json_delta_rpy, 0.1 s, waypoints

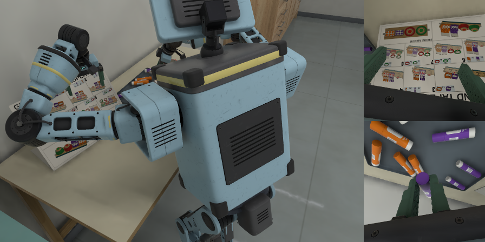R 634 -80 155, 45 25 -86, -82 51 -27, 18. L 394 341 306, 20 1 -98, 0 100 1, 110. Base. Camera -521 473 833, 66 -39 -64, -53 -85 -3

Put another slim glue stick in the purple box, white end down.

{"right": {"position": {"x": -24.7, "y": -35.1, "z": 29.1}, "rotation": {"roll": -12.7, "pitch": -0.5, "yaw": 5.9}, "grip": 0.13}, "left": {"position": {"x": -0.1, "y": 0.0, "z": 0.5}, "rotation": {"roll": -0.1, "pitch": -0.7, "yaw": 0.0}}, "base": {"forward": -0.1, "left": 0.6, "turn_left": 0.0}}
